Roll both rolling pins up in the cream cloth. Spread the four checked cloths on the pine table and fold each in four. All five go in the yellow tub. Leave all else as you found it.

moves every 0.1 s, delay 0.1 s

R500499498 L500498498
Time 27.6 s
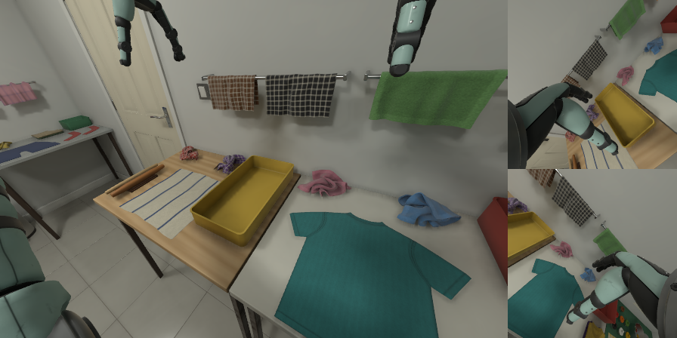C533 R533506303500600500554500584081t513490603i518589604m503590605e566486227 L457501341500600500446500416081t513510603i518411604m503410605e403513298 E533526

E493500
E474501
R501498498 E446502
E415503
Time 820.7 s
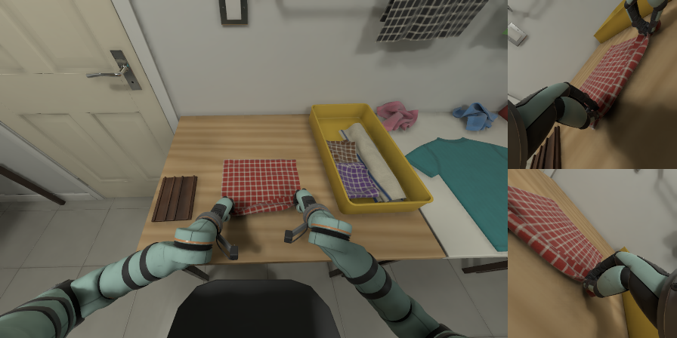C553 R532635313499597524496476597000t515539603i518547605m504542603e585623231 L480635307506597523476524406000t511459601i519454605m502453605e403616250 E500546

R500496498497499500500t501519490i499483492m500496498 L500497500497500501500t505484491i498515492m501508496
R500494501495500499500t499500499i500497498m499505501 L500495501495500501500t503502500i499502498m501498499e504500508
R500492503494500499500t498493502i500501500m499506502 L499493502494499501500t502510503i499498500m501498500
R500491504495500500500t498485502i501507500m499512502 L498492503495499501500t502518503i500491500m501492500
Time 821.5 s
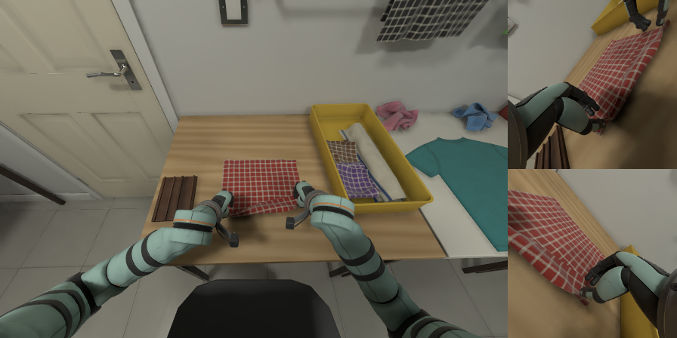C553 R532630315499599511494488599014t512526605i518552605m503552605e578624238 L479631308503599512477512403016t513476605i518447605m504447605e408617254 E500546

R500497506496499499500t500499500i500502500m500502500 L498497504496498501500t500501500i500498500m500498500
R500497507496499499500t500495500i500505500m500505500 L498497504496498501500t500503500i500496500m500496500
R500497507497500500500t500498500i500502500m500502500 L498497504497498501500i500498500m500498500
R501498507497500500500t500496500i500504500m500504500 L498497504497497501500t500503500i500497500m500497500
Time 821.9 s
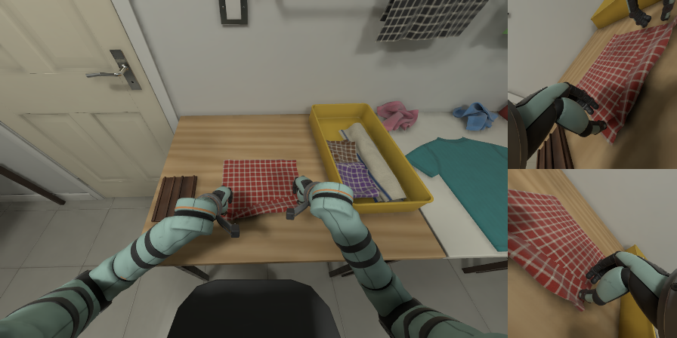C553 R532629318500600505493495600023t512521605i518557605m503557605e575624243 L478630310501600505481505402024t513479605i518442605m503442605e412618255 E500546

R501498507497499500500t500498500i500502500m500502500 L499498504497497501500
R501498507498500500500t500498500i500502500m500502500 L499498503498498501500
R500499505498500500500 L499498502498499500500t500501500m500499500
hold
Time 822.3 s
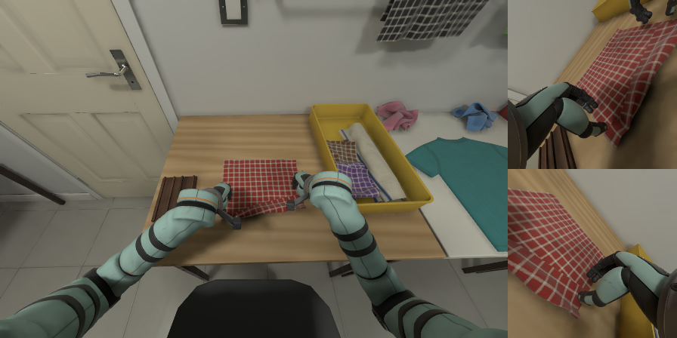C553 R533629321499600501492499600029t512519605i518560605m503560605e573624247 L477630312500600501485501401029t513481605i518440605m503440605e415619256 E500546

hold
R500498499
hold
Rt500498500i500501500m500501500 L500499500
R498498499 L504497505500504500500
R497498498499500499500i500502500m500502500 L509495510500508500500t500499500
